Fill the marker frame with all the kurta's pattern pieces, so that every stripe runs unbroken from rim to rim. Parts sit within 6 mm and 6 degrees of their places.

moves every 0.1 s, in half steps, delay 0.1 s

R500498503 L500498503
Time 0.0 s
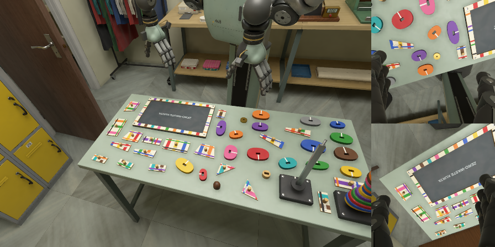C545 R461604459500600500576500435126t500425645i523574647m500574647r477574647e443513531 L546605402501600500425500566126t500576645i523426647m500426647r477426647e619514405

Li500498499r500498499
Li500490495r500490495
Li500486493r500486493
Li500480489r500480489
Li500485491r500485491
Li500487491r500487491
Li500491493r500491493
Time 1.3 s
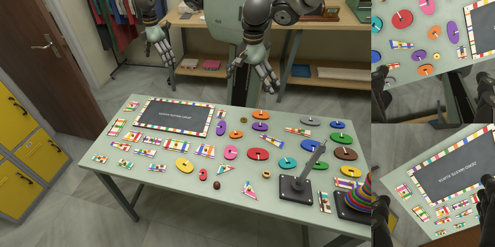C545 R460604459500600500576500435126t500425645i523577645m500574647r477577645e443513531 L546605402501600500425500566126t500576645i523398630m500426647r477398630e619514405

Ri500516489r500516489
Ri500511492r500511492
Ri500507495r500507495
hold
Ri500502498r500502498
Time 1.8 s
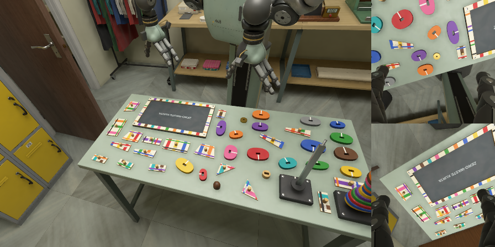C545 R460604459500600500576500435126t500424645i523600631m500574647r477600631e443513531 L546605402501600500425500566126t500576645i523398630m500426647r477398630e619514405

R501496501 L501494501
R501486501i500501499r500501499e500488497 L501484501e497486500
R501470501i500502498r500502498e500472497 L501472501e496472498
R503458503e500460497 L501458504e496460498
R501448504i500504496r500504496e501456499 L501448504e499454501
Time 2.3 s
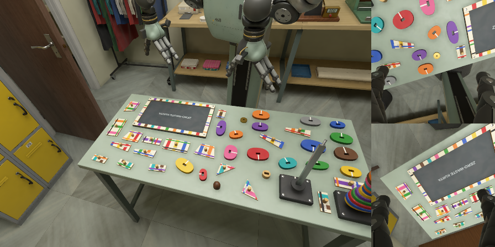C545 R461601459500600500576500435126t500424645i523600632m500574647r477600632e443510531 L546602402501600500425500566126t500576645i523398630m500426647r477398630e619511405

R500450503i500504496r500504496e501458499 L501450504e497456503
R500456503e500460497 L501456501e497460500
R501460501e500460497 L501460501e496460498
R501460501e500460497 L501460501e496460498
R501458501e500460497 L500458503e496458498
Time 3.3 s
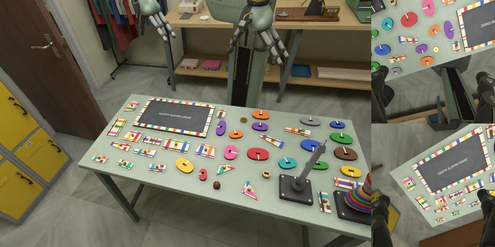C545 R460577459500600500576500435126t500424645i523599632m500574647r477599632e443487531 L546578402501600500425500566126t500576645i523398630m500426647r477398630e619488405

R501462504e499462496 L501462504e495462497
R500474503e495468494 L503474503e495468494
hold
hold
hold
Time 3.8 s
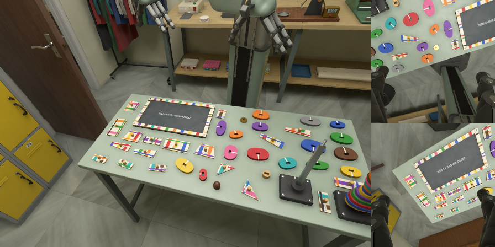C545 R461570459500600500576500435126t500424645i523599632m500574647r477599632e442479530 L546571402501600500425500566126t500576645i523398630m500426647r477398630e619479405

hold
hold
L501496504
B505496504
B512488510
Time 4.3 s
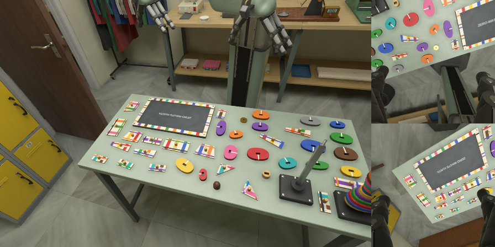C545 R461570459500600500576500435126t500424645i523599632m500574647r477599632e443479531 L546571402501600500425500566126t500576645i523398630m500426647r477398630e619480405

B522479518
B530471524
B537465529
B542460533
B546457537
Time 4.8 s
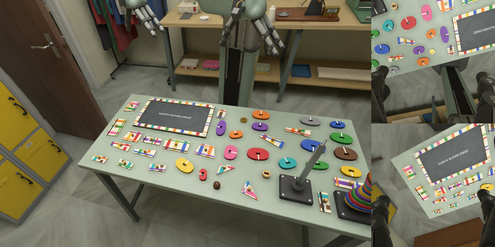C545 R448570450500600500580500440126t500424645i523599632m500574647r477599632e425479520 L538571399501600501420500560126t500576645i523398630m500426647r477398630e609479407

B546457538
B546458537
B545459536
B542462533
B536466529
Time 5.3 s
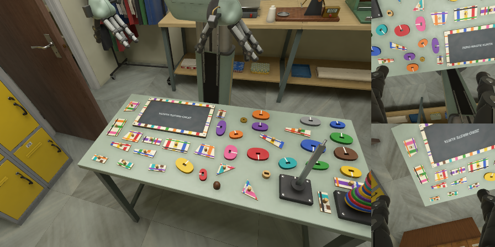C545 R425570430500600500588500452126t500424645i523599632m500574647r477599632e393479496 L521571392501600501412500548126t500576645i523398630m500426647r477398630e592480410

B528473523
B520480517
B511489510
hold
hold
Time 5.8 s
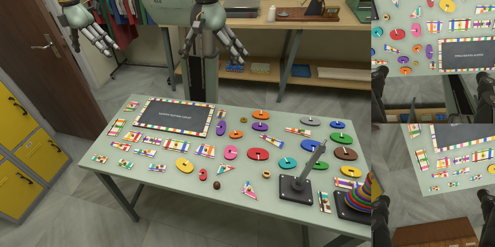C545 R412570417501600500591500459126t500424645i523599632m500574647r477599632e376479481 L511571387501600501409501541126t500576645i523398630m500426647r477398630e582480411

hold
R500500500
hold
hold
hold
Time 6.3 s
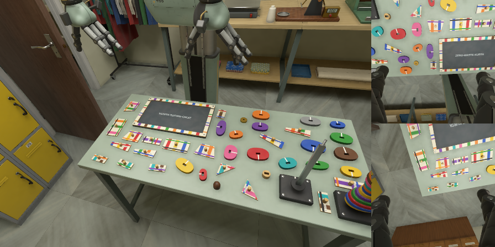C545 R414570417500600500591500459126t500424645i523599632m500574647r477599632e376479480 L513571387501600501409500541126t500576645i523398630m500426647r477398630e581480410

hold
hold
hold
hold
L499500501
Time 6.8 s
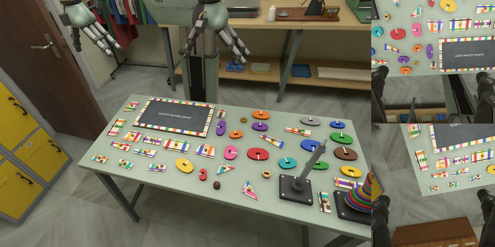C545 R414570417500600500591500459126t500424645i523599632m500574647r477599632e376479480 L513571387501600501409500541126t500576645i523398630m500426647r477398630e581480411

L500502500501500501500
L503502500503502503500e507502502
L506502500502502506500e511502506
L507504499504502507500e514504506
L507508499504502510500e517506507
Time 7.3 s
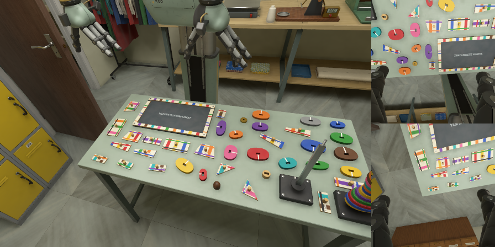C545 R414570417500600500591500459126t500424645i523599632m500574647r477599632e376479480 L513572386498600502409497542126t500576645i523398630m500426647r477398630e583480411

L507510496505502512500e521506508
L507510496506504513500e525510510
L507510496506506516500e528512513
L507512496505506517500e529514514
L507514496505504520500e532518515
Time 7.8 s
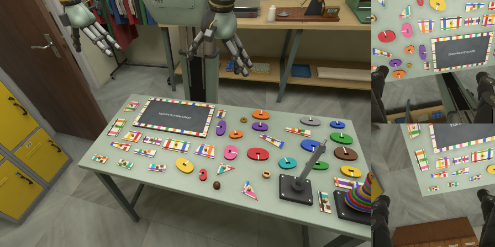C545 R414570417500600500591500459126t500424645i523599632m500574647r477599632e376479480 L515575385487599508412484544126t500576645i523398630m500426647r477398630e590483414

L507516496504506523500e536522516
L506514495504508526500e536524516
L504516496504508529500e536526516
L502516496503508530500e539532516
L499516499501508534500e536536516
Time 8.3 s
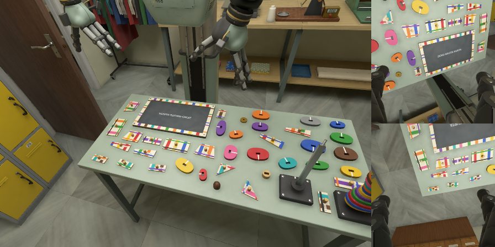C545 R414570417500600500591500459126t500424645i523599632m500574647r477599632e376479480 L516579383465593514421463549126t500576645i523398630m500426647r477398630e600489419

L496516498499508535500e539540516
L494518500496508538500e536544516
L490518501495508539500e539550516
L489514502493508541500e533552513
L484514503492508542500e532556512
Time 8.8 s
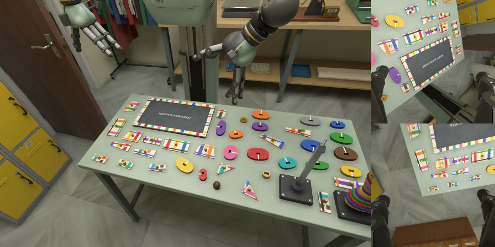C545 R414570417500600500591500459126t500424645i523599632m500574647r477599632e376479480 L514584382437576517442440555126t500576645i523398630m500426647r477398630e610501424

L481516506489506542500e526560509
L478516509486506542500e521564505
L475514511485506543500e520568504
L472516511488502540500e516572499
L468522510491498535500e509580495
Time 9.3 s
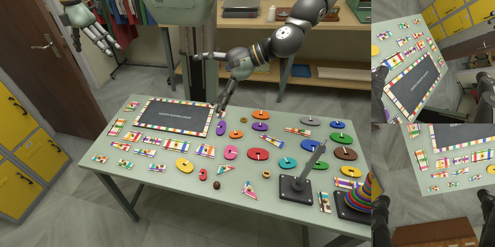C545 R414570417500600500591500459126t500424645i523599632m500574647r477599632e376479480 L509587383415550516470429564126t500576645i523398630m500426647r477398630e617516427

L463536509498494528500e503588489
L450554510512490519500
L436568512528490504500e482598468
L427582520539494489500e466600458
L415586528544498477500e451590445
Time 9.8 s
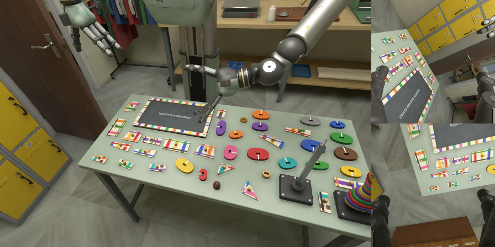C545 R414570417500600500591500459126t500424645i523599632m500574647r477599632e376479480 L496599385404526512485421559126t500576645i523398630m500426647r477398630e617540423

L416588538544500469500e440580441
L422580542537502464500e433562439
L431574548533506459500e424548436
L442566546525508456500e419536436
L449560545517508453500e413522436
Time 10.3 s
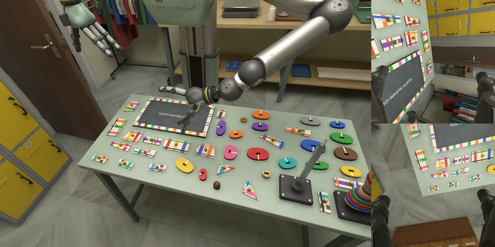C545 R414570417500600500591500459126t500424645i523599632m500574647r477599632e376479480 L475622395415545527461412527126t500576645i523398630m500426647r477398630e601560407

L461556540510508451500e409510437
L474548531503508452500e409498440
L486542520496508453500e412490447
L495534510490508456500e411482451
L503528500485508457500e413476457
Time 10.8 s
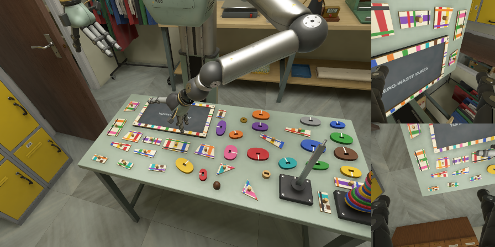C545 R414570417500600500591500459126t500424645i523599632m500574647r477599632e376479480 L467638404444574536429434524126t500576645i523398630m500426647r477398630e578562392

L508520491483506459500e420472464
L512512481480504462500e422470470
L516506475478502466500e429466475
L516502470476502470500e436466479
L515496468477502475500e441470485
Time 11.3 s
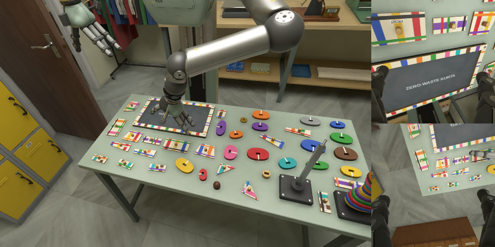C545 R414570417500600500591500459126t500424645i523599632m500574647r477599632e376479480 L470644400476594524412469536126t500576645i523398630m500426647r477398630e557554383

L513492470480502478500e447470488
L512490471481502482500
L511490474483500483500
L508488479487500488500
L506490486489500491500
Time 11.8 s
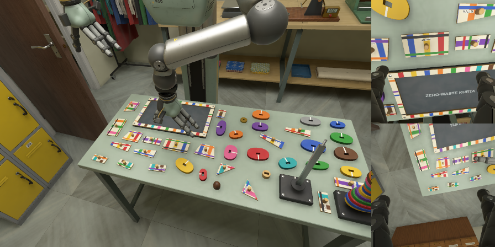C545 R414570417500600500591500459126t500424645i523599632m500574647r477599632e376479480 L474642390496600506409494541126t500576645i523398630m500426647r477398630e545547380

L505494490493500495500
L502496496496500498500
L503498500
hold
hold
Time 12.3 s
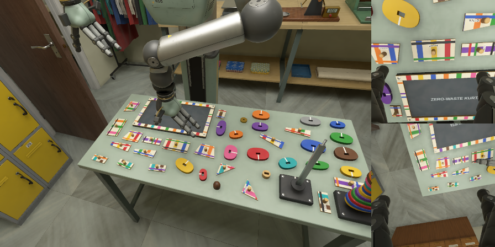C545 R414570417500600500591500459126t500424645i523599632m500574647r477599632e376479480 L475641387500600500409500541126t500576645i523398630m500426647r477398630e542545380

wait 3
L501498504
hold
hold
R501500501i500503497r500503497 L501498501
R503506500500498500500t500504500m500496500 L503498500t500496500m500504500e499488499
R507514499500494500500t500507500m500493500 L507500499t500493500m500507500e499484499
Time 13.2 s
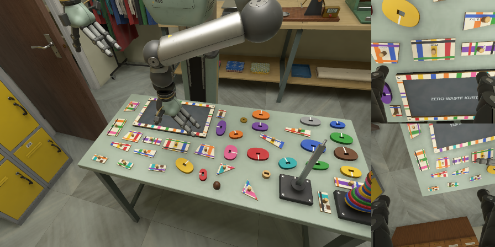C545 R414570417500600500591500459126t500424645i523599632m500574647r477599632e376479480 L475641388500600500409500541126t500576645i523398630m500426647r477398630e542545380

R513526496500490500500t500510500m500490500 L511502498t500490500m500510500e504488499
R516536494500486500500t500510500m500490500 L517504498t500490500m500510500e507490499
R519544491500484500500t500509500m500490500 L521506497t500491500m500510500e513492499
R520548490500482500500t500508499m500490499 L522504494t500492500m500511500
R520550490499480501500t500506499m500489499 L522504494t500494500m500511500
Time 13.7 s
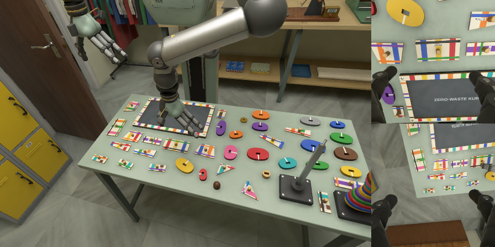C545 R417578415500600500595500469105t500437646i523599633m500560647r477599633e377482475 L478642387500600500409500541105t500563646i523398630m500440647r477398630e545541379

R520552490499478501500t500506500m500489500 L523506496t500494499m500511499
R522552489500480500500t500507500m500489500 L524506497t500494499m500511500
R522554489499480499500t500508500m500489500 L524506494t500493499m500511500
R522554489499480499500t500509500m500489500e515524463 L524506494t500492499m500511500
R520552490500480500500t500509500m500489500 L523506496t500491500m500512500
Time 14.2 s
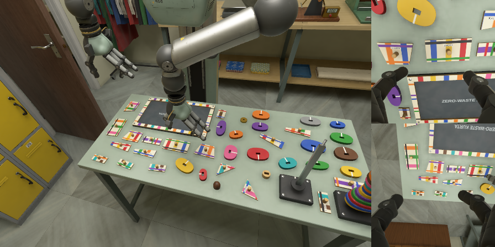C545 R423593412500600500599500488080t500446645i523599633m500543646r477599633e380489464 L484644385500600500409500541080t500554645i523398630m500456647r477398630e550542380

R519550491499480501500t500509500m500488500 L523506496t500491500m500512500
R520550490497480500500t500509500m500488500 L522506494t500491500m500512500
R519550488500480500500t500509500m500488500 L522506494t500491500m500512500
R519554488500480500500t500509500m500495500 L521506497t500491500m500505500
R520552490500480500500t500510500m500495500e522530464 L523506496t500490500m500505500
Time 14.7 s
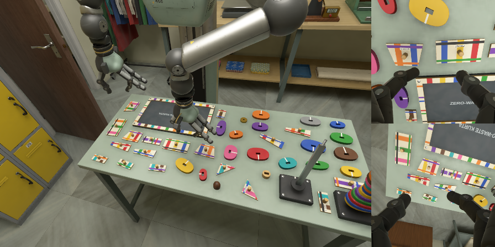C545 R428607408500600500600500507051t500458645i523599633m500526647r477599633e384496455 L490646383500600500409500541051t500542645i523398630m500474647r477398630e556542381

R520550490499480499500t500511499e525528467 L523506496t500489500
R520552490497480500500t500512499 L523506496t500488500
R520552490499480501500t500503500 L523506496m500501500
R518552490500480500500t500503499i500503498m500493498r500503498 L521504497t500498499i500500499m500506498r500500499
R519552488500480500500t500501500i500504497m500499500r500504497 L523504496t500499500i500499499m500501500r500499499
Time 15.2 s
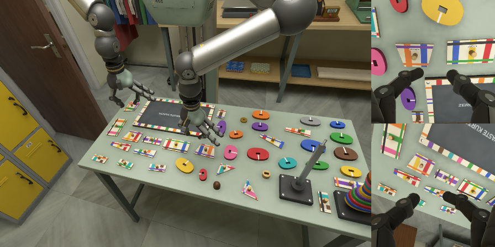C545 R433621405500600500597500523033t500471645i523599633m500522646r477599633e391504446 L496648381500600500409500541033t500529645i523398630m500478647r477398630e562543382

R520552490500480500500t500505500e514552474 L520506495t500497500
R520552490499480499500m500503501e511556477 L522506494t500498500m500501500
R519552491499480499500t500504500 L522506494t500495499i500499499m500506498r500499499
R518550490499480501500t500501499m500497499 L520504495t500498500i500498498m500499500r500498498
R520552490499480501500t500504499i500499501m500491498r500499501e518556481 L521504497m500499500
